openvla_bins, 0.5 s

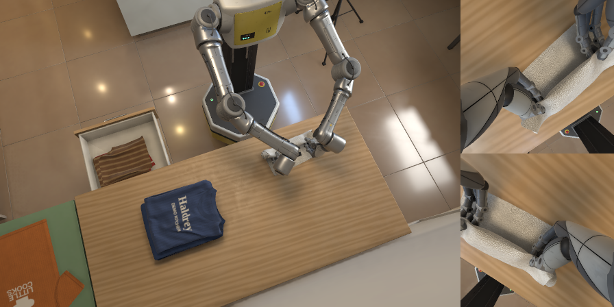R 239 13 1706, -19 -57 80, 27 75 60, 4, tips 16 38 135, 25 58 135, 7 60 135, -12 55 132. L 393 -59 1733, -36 -51 78, -10 -81 -58, 5, tips 16 -37 135, 24 -58 135, 6 -59 135, -11 -55 131. Base. Camera 2459, 0 -33 -94

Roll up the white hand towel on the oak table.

132 139 132 132 127 129 0 128 128 128 128 128 128 128 128 128 128 128 128 130 136 133 133 126 128 0 128 128 128 128 128 128 128 130 127 128 128 128 128 128 128
